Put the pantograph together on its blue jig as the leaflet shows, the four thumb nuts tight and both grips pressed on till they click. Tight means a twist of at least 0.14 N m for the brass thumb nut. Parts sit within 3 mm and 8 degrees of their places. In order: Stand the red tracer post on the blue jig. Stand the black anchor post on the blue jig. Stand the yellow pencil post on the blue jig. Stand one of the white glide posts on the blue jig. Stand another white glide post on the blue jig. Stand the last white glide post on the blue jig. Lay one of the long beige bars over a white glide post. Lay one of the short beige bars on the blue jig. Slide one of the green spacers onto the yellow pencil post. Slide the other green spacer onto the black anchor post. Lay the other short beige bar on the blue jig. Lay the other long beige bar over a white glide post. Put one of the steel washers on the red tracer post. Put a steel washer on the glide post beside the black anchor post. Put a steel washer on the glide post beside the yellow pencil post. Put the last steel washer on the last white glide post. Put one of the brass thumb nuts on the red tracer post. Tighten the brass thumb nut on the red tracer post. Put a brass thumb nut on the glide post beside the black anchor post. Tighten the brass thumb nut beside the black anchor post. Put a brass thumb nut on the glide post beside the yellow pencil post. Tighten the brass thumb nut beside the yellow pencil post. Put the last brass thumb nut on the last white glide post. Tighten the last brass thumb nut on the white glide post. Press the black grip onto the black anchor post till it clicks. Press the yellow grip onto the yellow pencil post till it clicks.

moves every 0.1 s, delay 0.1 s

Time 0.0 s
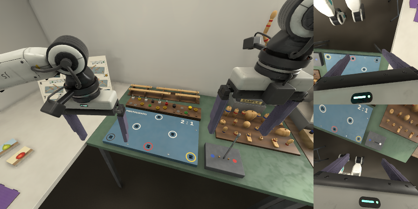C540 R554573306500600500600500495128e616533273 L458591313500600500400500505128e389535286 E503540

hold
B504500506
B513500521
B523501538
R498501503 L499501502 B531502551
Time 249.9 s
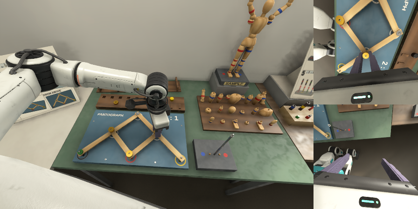C550 R598571256500600500596500473128e635533198 L501630317500600500478500598024e427550316 E516550

hold
L500500500500500500514
L500500500500500500512
hold
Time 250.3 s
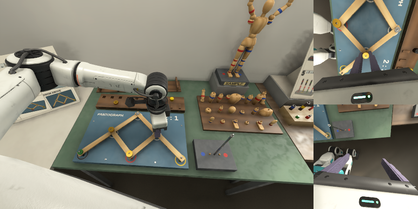C550 R598571256500600500596500473128e635533198 L501630317500600500482500598025e427550316 E516550

hold
L500500500500496500500
L500500500500477500500
L500500500500456500500
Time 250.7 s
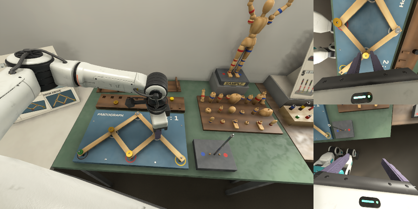C550 R598571256500600500596500473128e635533198 L501630317500600500467500595036e427550316 E516550

L500500500500447500500
L500500500500446500500
L500500500500446500500e500502500
L500500500500446500500
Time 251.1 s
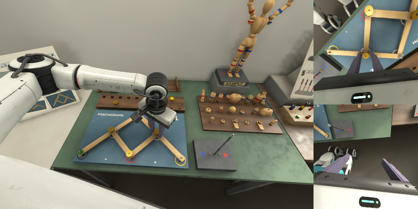C550 R598571256500600500596500473128e635533198 L501630317500600500413500550036e427553315 E516550

L500499500500446500500
L500500500500446500500
L500500500500446500500
L500500500500446500500
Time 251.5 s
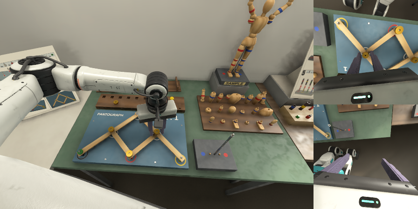C550 R595569257500600500596500472128e631531199 L498629319499600500408499461036e424554317 E516550

L501500500500445500500
L500501500500445500500
L500500500501446500500
L500500500500446500500
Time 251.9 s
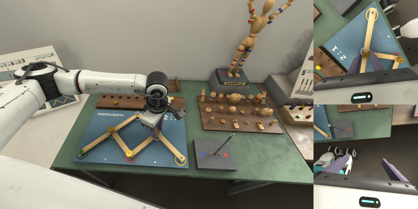C550 R595569257500600500596500472128e631531199 L498629319500600500458500409036e424556316 E516550

L500500500500446500500
L500500500500446500500
L500500500501446500500
L500500500501446500500
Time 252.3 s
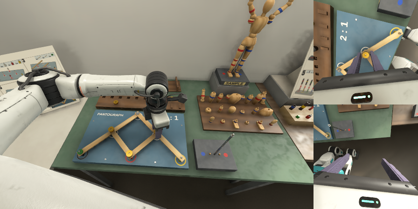C550 R595569257500600500596500472128e631531199 L498629319500600500539500408036e423560315 E516550

L500500500500446500500
L500500500500446500500
L500500500500446500500
L500500500500446500500
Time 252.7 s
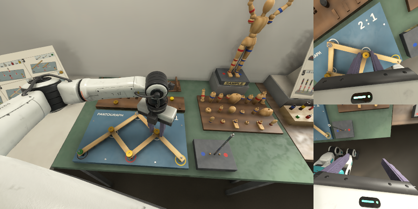C550 R595569257500600500596500472128e631531199 L498629319500600500597500476036e423566313 E516550

L500501500500445500500
L500500500501445500500
L500500500500446501500
L500500500500446500500
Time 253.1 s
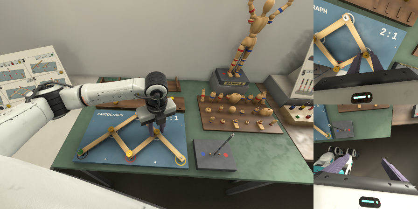C550 R595569257500600500596500472128e631531199 L498629319500600500588500547036e424570311 E516550

L500500500500446500500
L500500500500450500500
L500501500500469501500
L500500500500489501500
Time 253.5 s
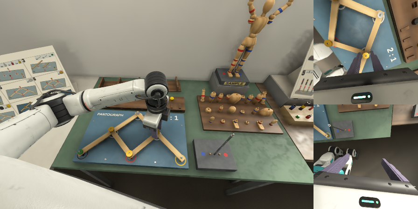C550 R595569257500600500596500472128e631531199 L498629319500600500529500596036e425575308 E516550

L500500500
L500500500500501500464
hold
hold
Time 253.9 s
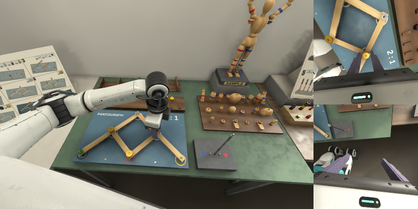C550 R595569257500600500596500472128e631531199 L498629319499600500528500596036e426575308 E516550

hold
hold
hold
L500500500500503500500
L500500500500523500500
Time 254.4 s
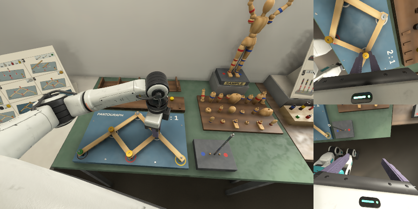C550 R595569257500600500596500472128e631531199 L498629319500600500528500596024e425575308 E516550

L500500500500544500500
L500500500500553500500
L500500500500554500500
L500500499499554500500
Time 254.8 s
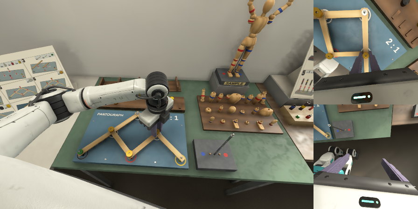C550 R595569257500600500596500472128e631531199 L498629319499600500574500567024e425572310 E516550

L500500499499554500500
L500500499499555500500
L500500499500555500500
L499500499500554500500
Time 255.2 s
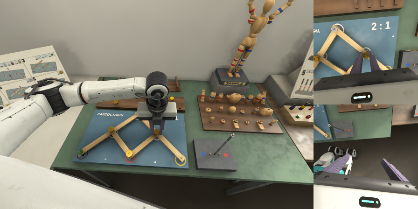C550 R595569257500600500596500472128e631531199 L498629319500600500599501490024e424567313 E516550

L499500499499554500500
L499500500499554500500
L500500500499555500500
L500500500500555501500
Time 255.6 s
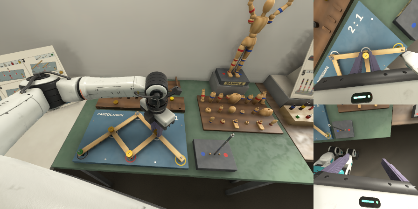C550 R595569257500600500596500472128e631531199 L498629319500600500560500420024e423562314 E516550

L500500499500554501500
L499500499500554500500
L499500500499555500500
L499500500499555501500
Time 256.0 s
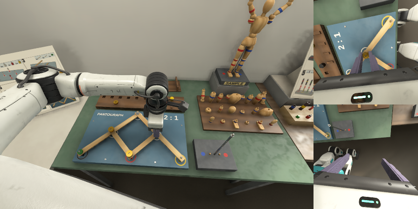C550 R595569257500600500596500472128e631531199 L498629319500600501480501402024e423558316 E516550

L499500499500554501500
L499500499500554501500
L499500500499554501500
L499500500499555501500
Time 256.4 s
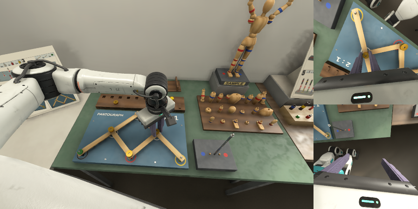C550 R595569257500600500596500472128e631531199 L498629319500600501414501449024e423555317 E516550

L499500499500555501500
L499500499500554501500
L499500500500554501500
L499500500500555501500
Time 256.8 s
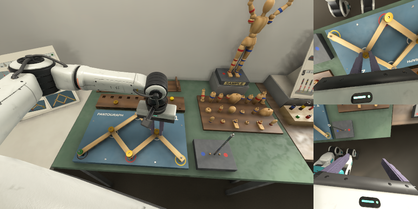C550 R595569257500600500596500472128e631531199 L498629319500600500408500539024e424551318 E516550

L499500500500555501500
L500500500500554501500
L500500500500550500500
L500500500500531500500
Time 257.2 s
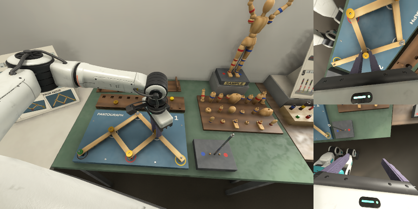C550 R595569257500600500596500472128e631531199 L498629319500600500466500594024e424548318 E516550

L500500500500511500500
hold
hold
L500500500500500500514
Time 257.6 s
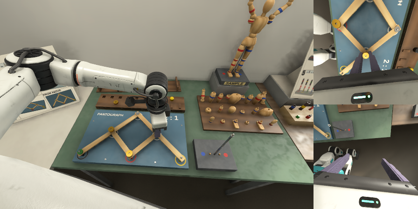C550 R595569257500600500596500472128e631531199 L498629319500600500485500599024e424548318 E516550

L500500500500500500512
hold
hold
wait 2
L500500500500496500500
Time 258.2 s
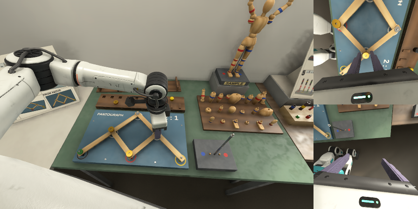C550 R595569257500600500596500472128e631531199 L498629319500600500485500599036e424548318 E516550

L500500500500477500500
L500500500500456500500
L500500500500447500500e499504499
L500500500500446500500
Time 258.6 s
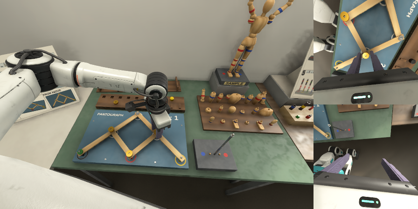C550 R595569257500600500596500472128e631531199 L498629319500600500452500587036e424549318 E516550

L500500500500446500500
L500500500500446500500
L500500500500445500500
L500500500500445500500
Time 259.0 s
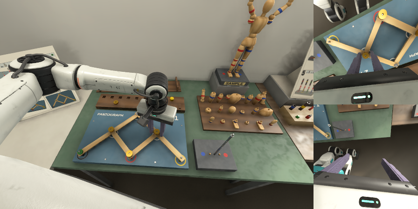C550 R595569257500600500596500472128e631532199 L498629319500600500403500523036e424552318 E516550

L500500500500446500500
L500500500500446500500
L500500500500446500500
L500500500500446500500
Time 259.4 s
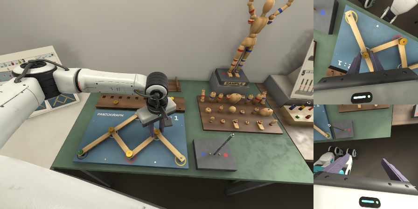C550 R595569257500600500596500472128e631532199 L498629319499600500418499443036e424555317 E516550

L500501500500445500500
L500500501501445500500e499506498
L500500500501446500500
L501500500500446500500
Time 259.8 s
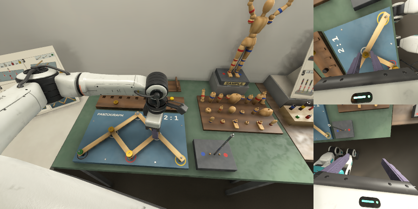C550 R595569257500600500596500472128e631531199 L498629319500600500487500401036e423559316 E516550

L500500500500446500500
L500500500500446500500
L500500499500446500500
L500500500501445500500
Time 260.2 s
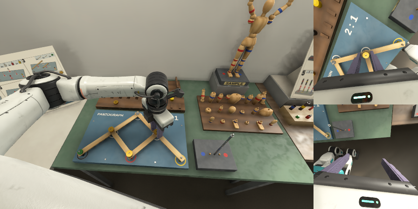C550 R595569257500600500596500472128e631531199 L498629319500600500564500424036e423563314 E516550

L500500500501445500500
L500500500500446500500
L500501500500446500500
L500500500500446500500
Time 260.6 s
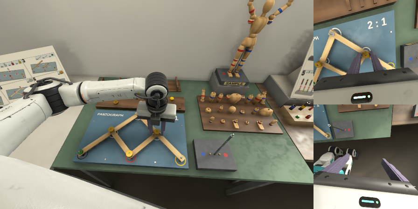C550 R595569257500600500596500472128e631532199 L498629319500600500600500497036e424567312 E516550

L500500500500446500500
L500500500500446500500
L500500500500445501500
L500500500500449500500
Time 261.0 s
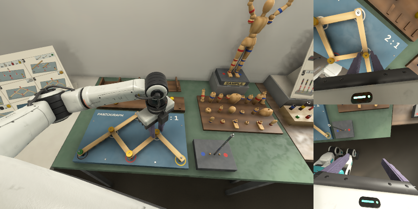C550 R595569257500600500596500472128e631532199 L498629319500600500562500579036e425574309 E516550

L500501500500469500500
L500500500500490500500
hold
L500500500500500500464
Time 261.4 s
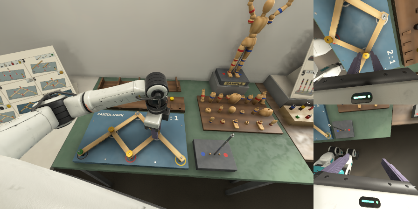C550 R595569257500600500596500472128e631532199 L498629319500600500527500596036e425576308 E516550

hold
hold
hold
hold
hold
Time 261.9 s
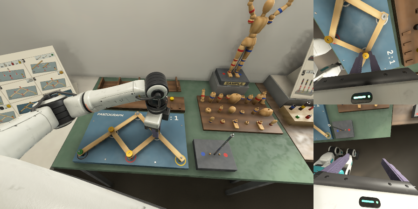C550 R595569257500600500596500472128e631532199 L498629319500600500527500596024e425576308 E516550

L500500500500504500500
L500500500500523500500
L500500500500544500500
L500500500500553500500
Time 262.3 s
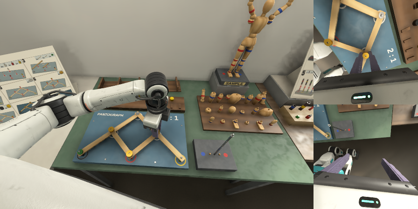C550 R595569257500600500596500472128e631532199 L498629319500600500542500591024e425575309 E516550

L500500500500554500500
L500500500500554500500
L500500499500554500500
L500500499500555500500
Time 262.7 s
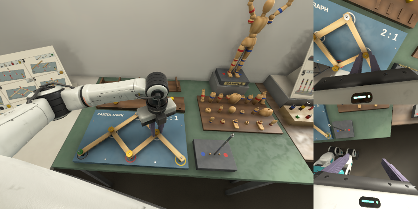C550 R595569257500600500596500472128e631532199 L498629319500600500595500531024e424570311 E516550

L500500499500555500500
L500500499499554500500
L500500499499554500500
L500500500499555500500
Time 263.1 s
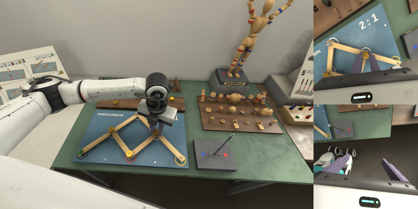C550 R595569257500600500596500472128e631531199 L498629319500600501587500451024e424565313 E516550

L499500500499555500500
L499500500500554500500
L500500499500554500500
L500500499500554501500
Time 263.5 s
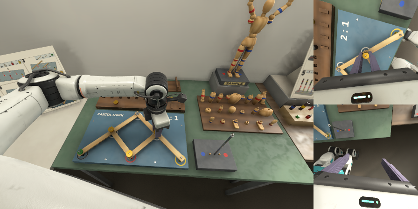C550 R595569257500600500596500472128e631531199 L498629319500600501512500401024e423560315 E516550

L500500499499555501500
L500500500499555500500
L499500499499554500500
L499500499500554500500
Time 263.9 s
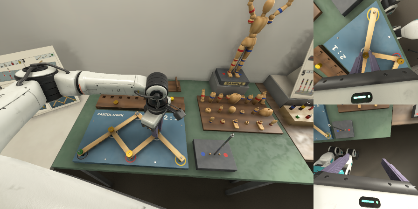C550 R595569257500600500596500472128e631531199 L498629319500600500442500419024e423557316 E516550

L499500499500555501500
L500500500500555501500
L500500500499555501500
L500500500500555500500
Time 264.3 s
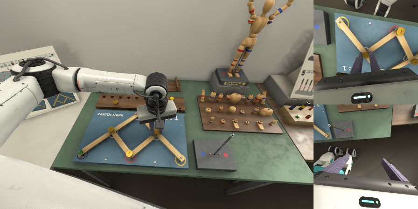C550 R595569257500600500596500472128e631531199 L498629319500600500401500487024e423554317 E516550

L500500500500555500500
L499500500500556501500
L500500501500556500500
L500500501500555500500e502491502
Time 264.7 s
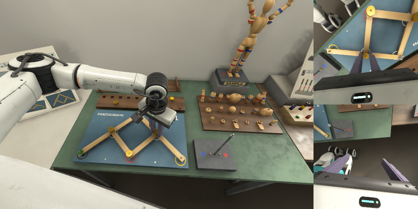C550 R595569257500600500596500472128e631532199 L498629319500600500424500565024e424551318 E516550

L500500500500551500515
L500500500500532500511
L500500500500512500500
hold
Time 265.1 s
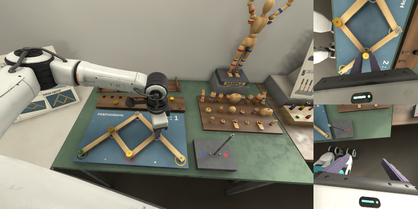C550 R595569257500600500596500472128e631532199 L498629319500600500482500598027e424548319 E516550

L501499500501496500500
L500499500501476500500
L500500500500456500500
L500501500500448500500
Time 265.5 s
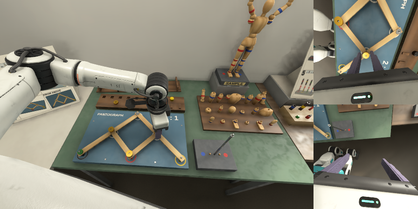C550 R595569257500600500596500472128e631532199 L498629319500600501469499595035e424548319 E516550

L500500500500446500500
L500500500500446500500
L499500500500446500500
L500500500500445500500
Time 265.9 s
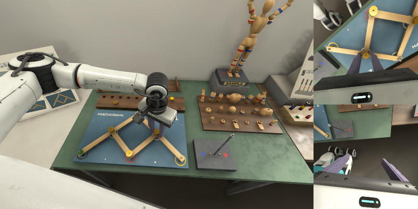C550 R595569257500600500596500472128e631532199 L498629319499600500410499543035e424551318 E516550

L500500500500445500500
L500500500500446500500
L500500500500450499500
L500501500500469500500
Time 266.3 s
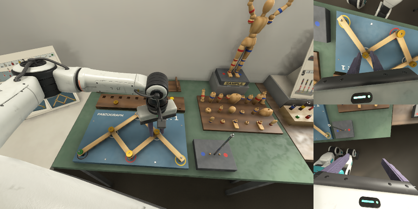C550 R595569257500600500596500472128e631532199 L498629319499600500408499462035e424554317 E516550

L500500500500489500500
hold
L500500500
L500499500
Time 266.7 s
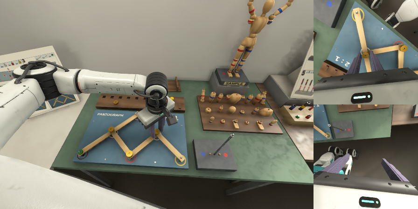C550 R595569257500600500596500472128e631532199 L498629319500600500422500437035e423556317 E516550

L500491500
L498482502500499500500
L490476508498495498500
L481476516496491497500
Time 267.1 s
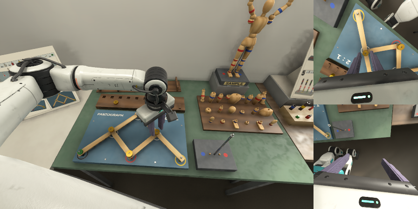C550 R595569257500600500596500472128e631532199 L497624319501600499423500436035e423554317 E516550

L473480523496489496500
L468486528496488495500e466488490
L466491530495488495500
L465494530495488495500
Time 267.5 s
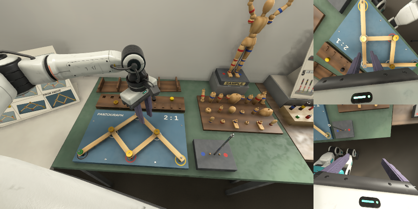C550 R595569257500600500596500472128e631531198 L485616330508599494435500424035e409549314 E516550

L465497530496488495500
L465499531497488495500
L465501532497488495500
L465503532497488495500
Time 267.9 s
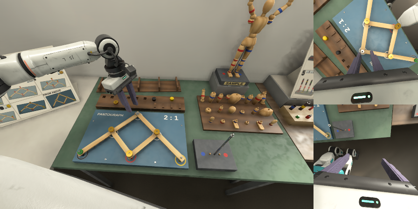C550 R595569257500600500596500472128e631531199 L470614344518598490450500413035e397547308 E516550

L466506531498488495500
L467508531498488494500
L467512531498488494500
L469517529499488494500
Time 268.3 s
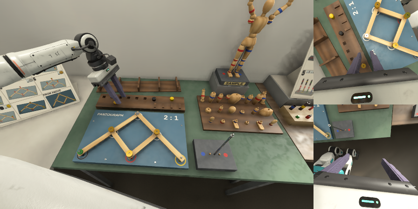C550 R595569257500600500596500472128e631531199 L453618360530595490469499405035e392549304 E516550

L476522522500489495500
L484524515500491496500
L493520508
L499515502500498500500
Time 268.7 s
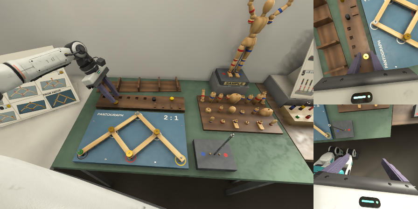C550 R595569257500600500596500472128e631531199 L445628367537593493481500402035e392553303 E516550

L500509500
hold
L500501500
hold
hold
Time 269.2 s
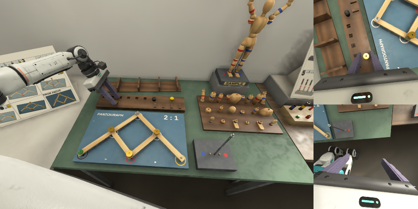C550 R595569257500600500596500472128e631531199 L445630367537593493482500402035e393554303 E516550

hold
L500506500
L500512500
L500511500
L500505500
